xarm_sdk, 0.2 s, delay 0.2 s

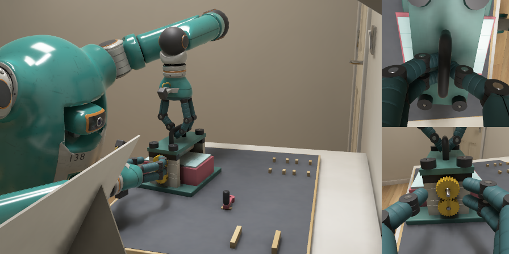R 356 -35 905, 3 100 -6, 100 -3 0, 42, tips 0 -30 145, 12 29 146, -12 29 146. L 361 101 946, 1 0 -100, -100 2 -1, 0, tips 0 7 144, 12 -7 145, -12 -7 144. Base. Camera 898 -932 1285, -42 87 -27, 90 43 -2
right.set_servo_cartesian([355.6, -35.3, 905.5, 177.0, -86.6, 91.0])
right.set_gripper_position(281)
right.move_thumb(0.0, -30.0, 145.4)
right.move_index(11.5, 28.5, 146.2)
right.move_middle(-11.5, 29.0, 146.3)
left.set_servo_cartesian([360.7, 101.2, 946.3, -179.7, 0.2, -91.4])
left.set_gripper_position(0)
left.move_thumb(0.0, 7.3, 143.7)
left.move_index(11.5, -6.7, 145.1)
left.move_middle(-11.5, -7.3, 144.1)
base.move(0.0, 0.0, 0.0)

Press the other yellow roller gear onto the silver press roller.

right.set_servo_cartesian([366.7, -37.8, 952.0, 169.5, -81.3, 100.1])
right.set_gripper_position(270)
right.move_thumb(0.0, -28.0, 145.4)
right.move_index(11.5, 27.8, 146.2)
right.move_middle(-11.5, 27.0, 146.3)
left.set_servo_cartesian([361.4, 101.4, 946.1, -179.7, 0.3, -91.4])
left.set_gripper_position(190)
left.move_thumb(0.0, 24.9, 144.8)
left.move_index(11.5, -21.8, 145.9)
left.move_middle(-11.5, -21.7, 146.0)
base.move(0.0, 0.1, 0.0)
